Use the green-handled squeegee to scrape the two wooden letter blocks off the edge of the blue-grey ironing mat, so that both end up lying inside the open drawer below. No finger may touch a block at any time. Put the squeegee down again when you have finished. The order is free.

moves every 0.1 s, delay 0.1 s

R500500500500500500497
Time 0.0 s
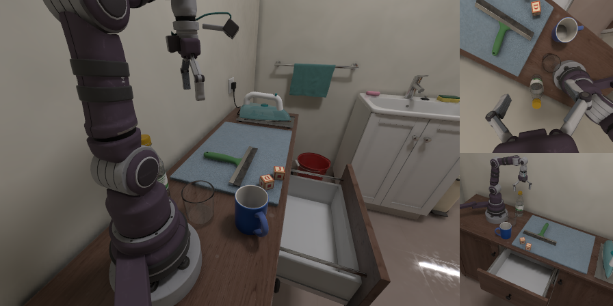C532 R482528351500600500542500409092e467494308

R503504501500498500500
R507510503500494500490
R513520506501489500500
R519530508502483499490
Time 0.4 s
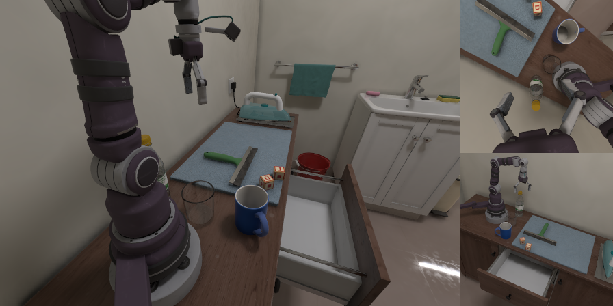C532 R484530352500600500545500411082e467494308

R523539510502479499500
R526545510502477498489
R526550511502476498500
R526555511502476498490
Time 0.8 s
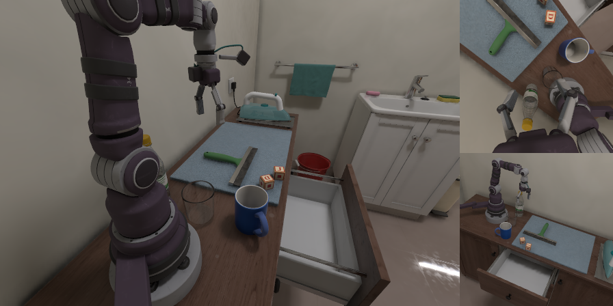C532 R492543355501600502565501424069e469495311

R525559510502476498500
R524562510502476498491
R523563509502477498500
R521562509502478498496
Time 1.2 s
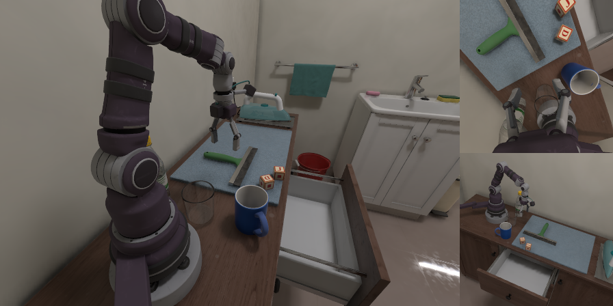C532 R500563359502600504583501445056e474497319

R518554507502482498500
R513541506502486499500
R509526504501491499500
hold
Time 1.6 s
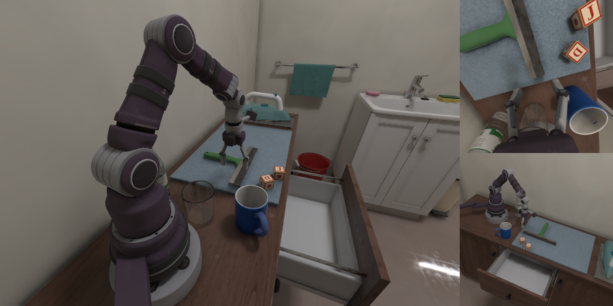C532 R506581361502600506593500463054e481504328

hold
hold
hold
R500511501
R499521501e502511512
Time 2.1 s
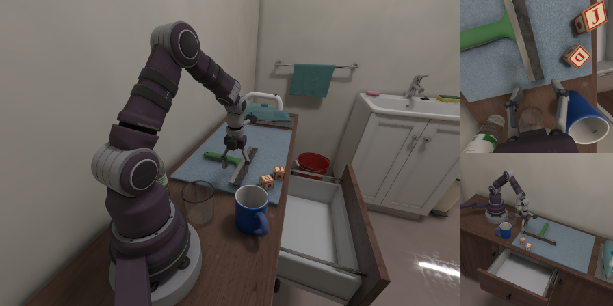C532 R507583361502600506594500465054e482505330

R499532502
R499534502500499500500
R499528502
R500519501
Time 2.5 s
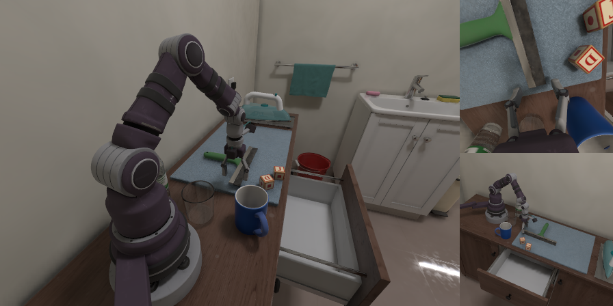C532 R506593362502600506594500466054e484511336

R500510501
hold
hold
R500500500500500500460
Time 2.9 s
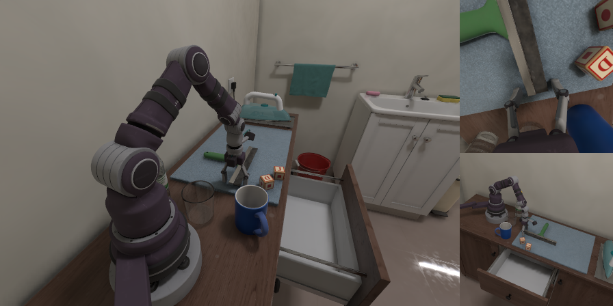C532 R506597362502600506594500466054e484513337

R500500500500500500460
R500500500500500500460
R500500500500500500460
R500500500500500500460
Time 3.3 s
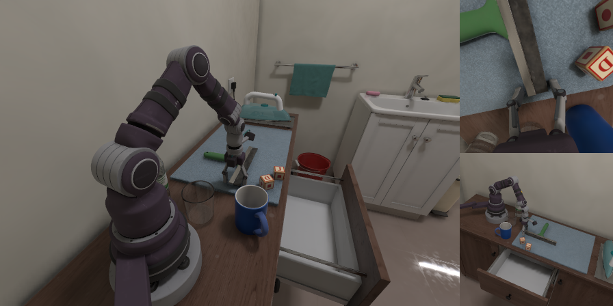C532 R506597362502600506594500466045e484513337

R500500499500500500462
hold
hold
R500500500
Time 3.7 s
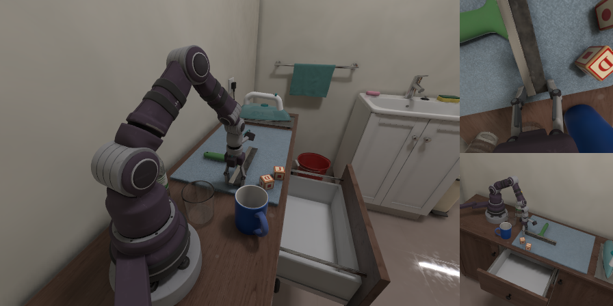C532 R506597362502600506594500466037e484513337

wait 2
R502500497500503500500
R504499493501506501500
R507497488501511503500
R510495485502514505500
R511494485503514507500
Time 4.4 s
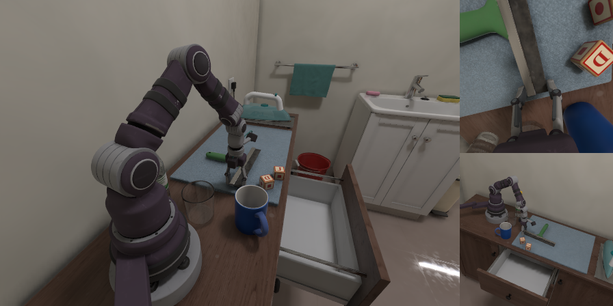C532 R507596360502600507592501461037e485512336

R511493486503513508500
R509494489503510508500
R507496492503508506500
hold
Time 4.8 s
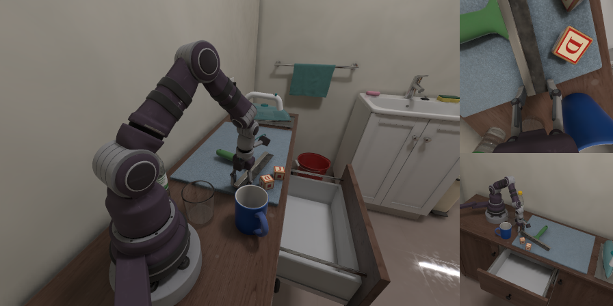C532 R511594355493599511584511446037e490511331

hold
hold
hold
R509500494500500501500
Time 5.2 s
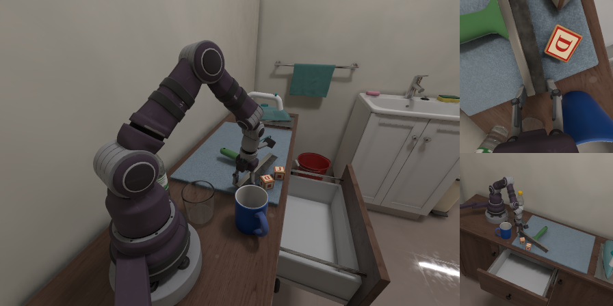C532 R512594354492599512582513444037e491511330

R518500488
R528500481
R533500478
R536500476
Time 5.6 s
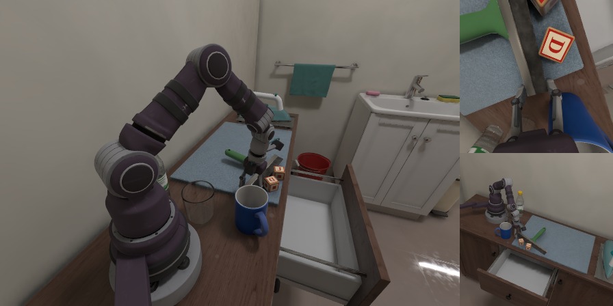C532 R518594350491599512582514445037e494512329

R536500476
R534500477
R529499481500500499500
R516497491499498498500
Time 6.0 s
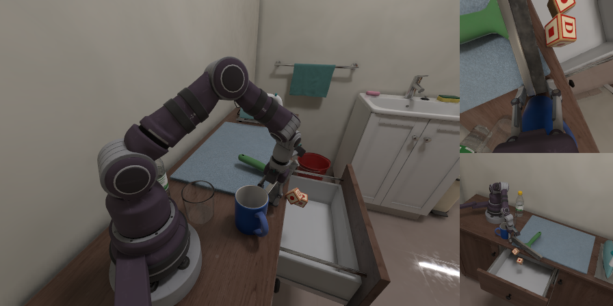C532 R531594341491599512582514444037e502517323

R502494502499494496500
R490494513498490494500
R483497519499486492500
R481502521499485492500
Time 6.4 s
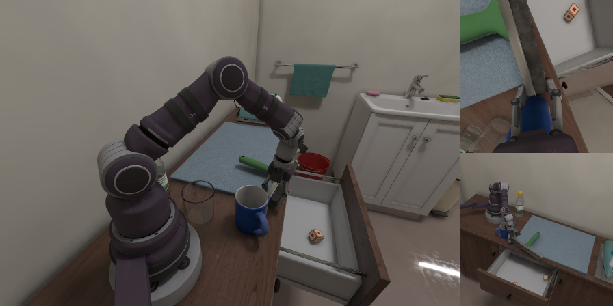C532 R530592343495599509586509450037e500516325

R483507520499486492500
R488510515499490495500
R492511510499494497500
R496508505499497499500
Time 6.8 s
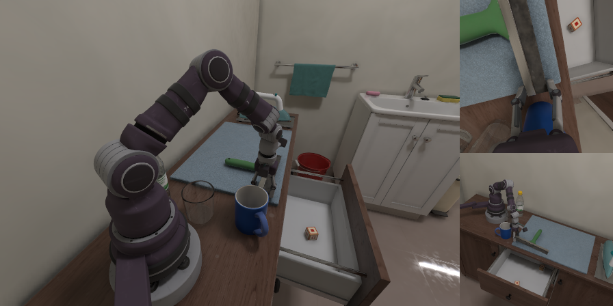C532 R525595349502600508593501463037e494514330

R498505502
hold
hold
hold
R500501500499499499517
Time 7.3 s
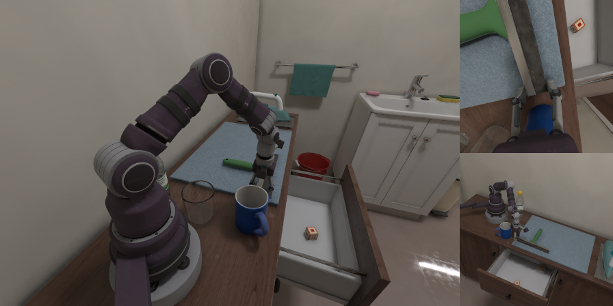C532 R525596350502600508594501465037e494516332

hold
hold
hold
hold
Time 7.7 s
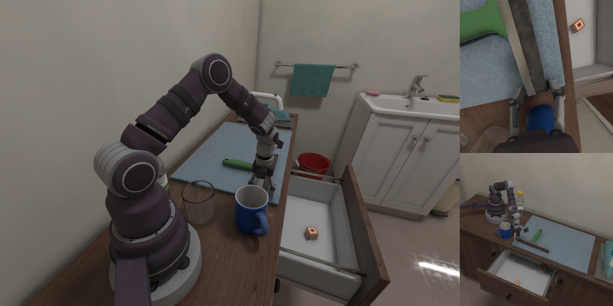C532 R525597350502600507594500466053e494516332

hold
R500498500
R500490500
R500479500
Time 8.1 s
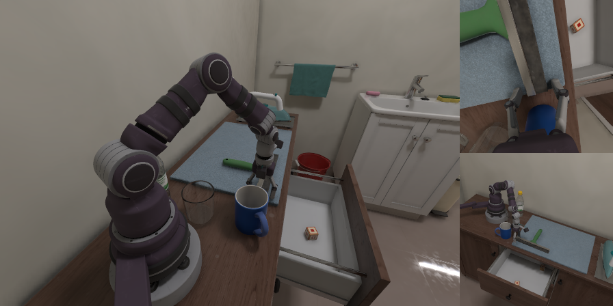C532 R525596350503600507594500466054e494516332

R500463500
R501451499500500500505
R506446495499500501500
R514447490499500501520
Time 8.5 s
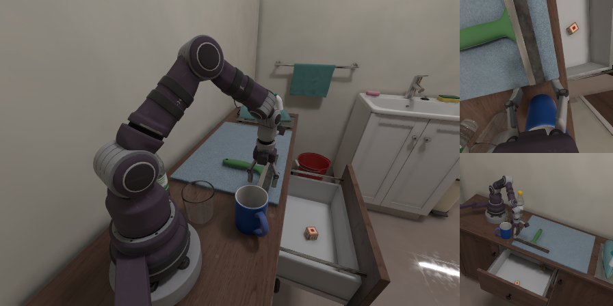C532 R525581350503600507594500466054e490508327

R527456481497500501500
R538464473496500501529
R545471468496500501500
R545476467496500501519
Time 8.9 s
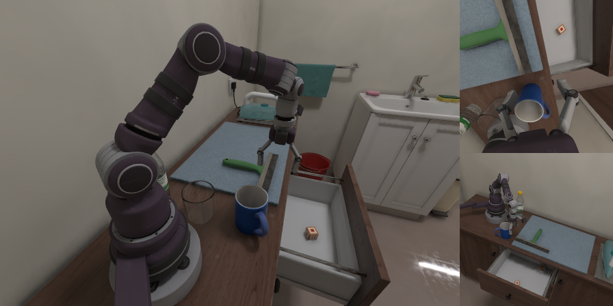C532 R535568342501600503594500466081e494508321

R537481472497501501500
R527486479
R516492488
R508497495499500500500
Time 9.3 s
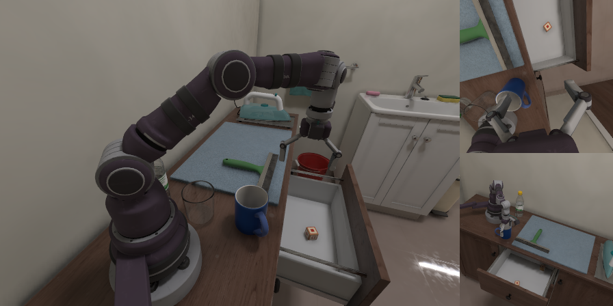C532 R545563335500600501594500466091e502513317

hold
R501500500
hold
hold
R504506493
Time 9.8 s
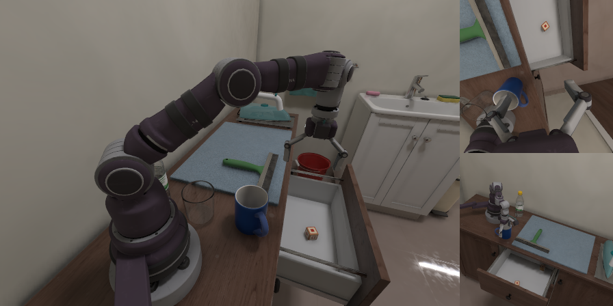C532 R546562334500600500594500466092e504515316

R509512486
R516522475
R522529467
R525534462
